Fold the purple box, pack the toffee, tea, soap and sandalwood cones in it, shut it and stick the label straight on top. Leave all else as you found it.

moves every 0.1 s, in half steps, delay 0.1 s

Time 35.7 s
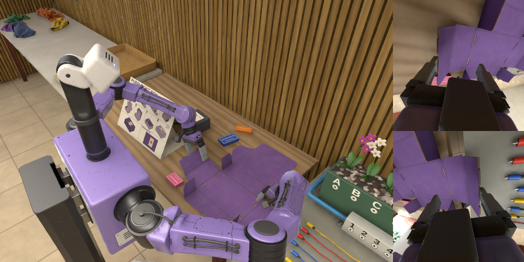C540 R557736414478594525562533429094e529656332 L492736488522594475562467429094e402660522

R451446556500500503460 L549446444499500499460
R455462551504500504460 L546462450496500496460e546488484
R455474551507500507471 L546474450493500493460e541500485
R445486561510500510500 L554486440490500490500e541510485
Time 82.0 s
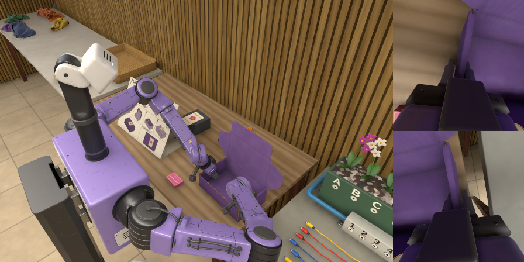C540 R546758429534590526561500421024e530673338 L509758477534590526561500421025e440654501

hold
hold
R504516501501500496500
hold
hold
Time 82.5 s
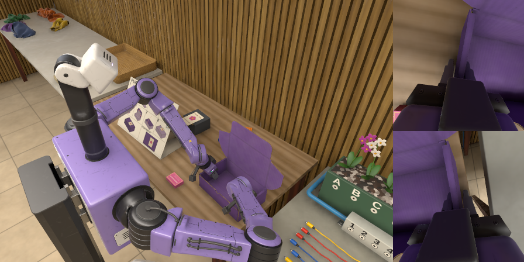C540 R546758429533591526561500421024e530673338 L509758477533591525561500421025e440654501

hold
R503498500503500497508e497508491 L501500504503498497507
R503478500501500499500 L501480504
R501454499496500504500 L500452503499498504500
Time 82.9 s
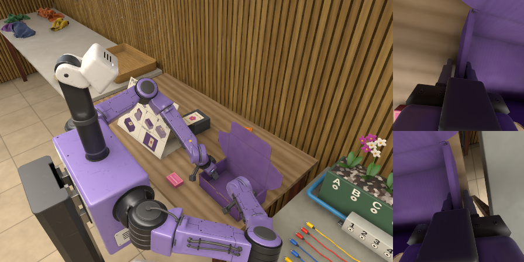C540 R546758428533591526561500421032e530674337 L509758477533591525561500421032e439653501

R499424499490500513500 L497422500491498514540e479454509
R490394493477500528500 L489388497478496529540e464442518
R478372485468500539500 L477368500465488539519e456444523
R447370473470500538500 L460366513464466532500e444438526
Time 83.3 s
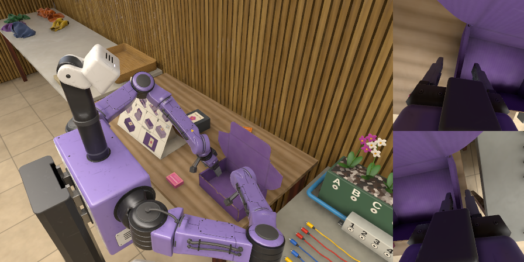C540 R546746428525595519561500421032e530669337 L508745477524595521563501422072e437647503

R410382459475500532500 L440380530470440521500e432432527
R381396445483502522500 L423398544479420509500e422428525
R367406437487502515500 L416408551487408504500e415428521
R361414434490504513500 L414416555490402501500e409430515
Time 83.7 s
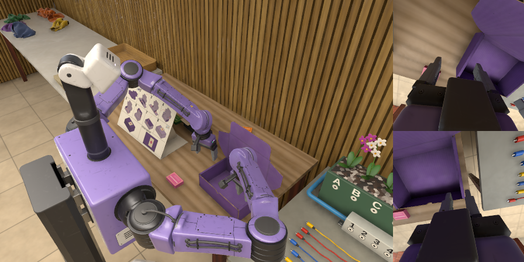C540 R532727421509599507560500420032e530659336 L499726482509599510584497446080e426637507

R363420435491504511500 L414418558490402501500e405436511
R366424435491504511500 L415420559490400501500e401442507
R371426438491502511500 L415420559492400500500e400446502
R389438445491502508500 L414420558492400500500e400452497
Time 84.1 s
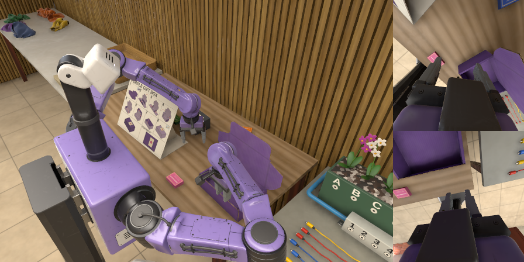C540 R511714411504600503559500419032e527652329 L485713492505600508600496498080e411626509

R412452457493502507500 L415420556492402500500e398456492
R445470472 L415420556492402500500e400462488
R472484485 L417422558490402501500e401468484
L418422556490402501500e406470477
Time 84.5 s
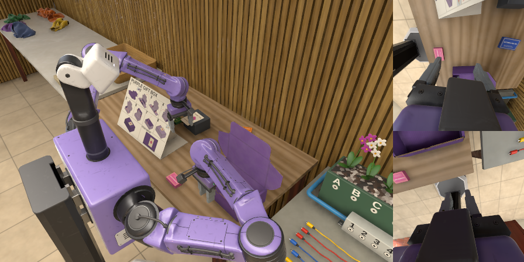C540 R498706405501600500558500419032e525647326 L472700501502600505587496550080e394619509

L423426552491406503500e419456456
L433436545493420501500e442442439
R499500499 L447448537496438501500e465438431
L467466523497460500500e481454449
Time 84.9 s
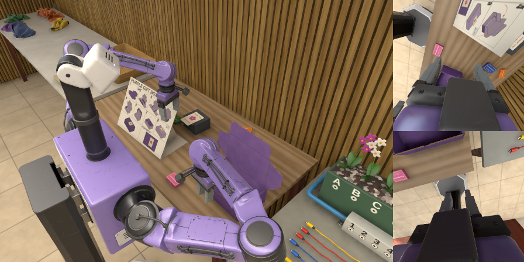C540 R497706405500600500558500419032e525646326 L460689509500600501553499585080e380612503

Le492474469
hold
hold
L499500501501498501500
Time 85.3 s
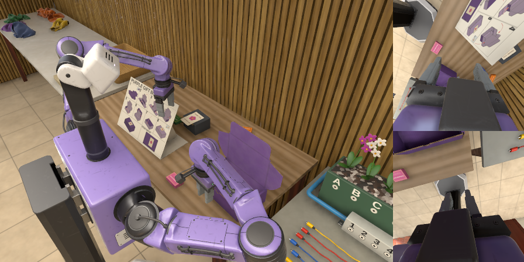C540 R497706405500600500558500419032e525646326 L457686511500600500542500591080e378607497

hold
L500498500
hold
B500500503
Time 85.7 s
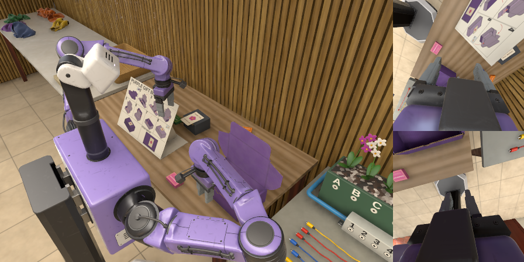C540 R497706405500600500558500419032e525646326 L457686511500600500541500591080e378606496

B499500512
B499500526
R499500501 L496500501 B499500539
R497500503 B498500551
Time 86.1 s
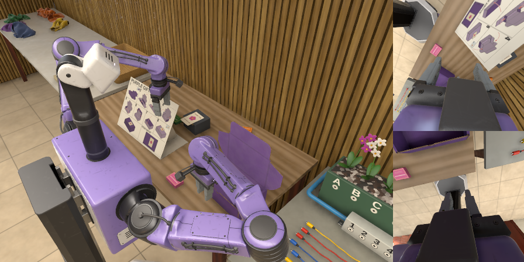C540 R496706409500600500562500422032e527646330 L451686513500600501536500593080e374606495

B497500561
L497500500 B497500568
B497500573
R499500501 L499500499 B497500576
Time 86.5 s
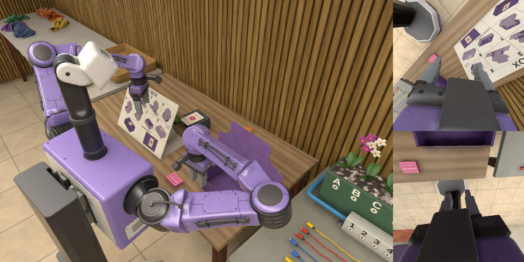C540 R490706424500600500575500434032e535646351 L426686519500600500519500598080e356606487

B496500577
B496500574
B497500570
B498500562
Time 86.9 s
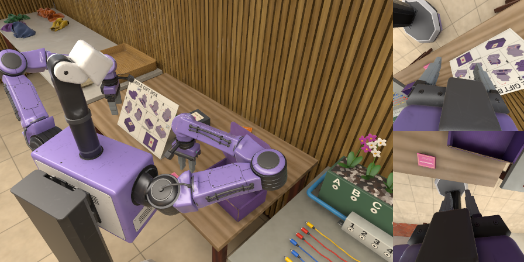C540 R478706442500600500589500455032e540646386 L393686518500600500494500600080e330606467

R501500499 B498500553
B498500541
B498500529
R503500497 L503498500 B499500516
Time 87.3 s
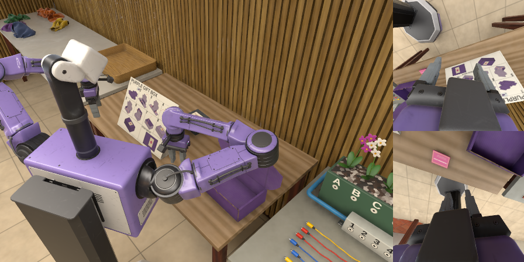C540 R470706450500600500594500467032e539646403 L376686514500600500481500598080e321606456

B503500504
L504500501 B513500496
B527500492
B540500489
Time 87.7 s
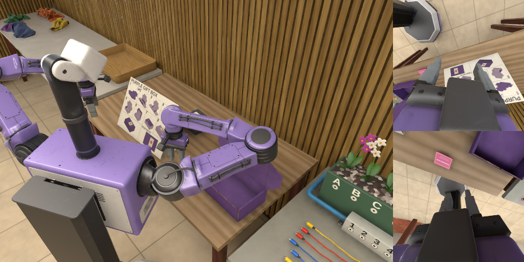C540 R472705454501600501595500467032e541646408 L377685518500600501480499598080e322606461

B550499486
B558499485
B561499486
B561499487
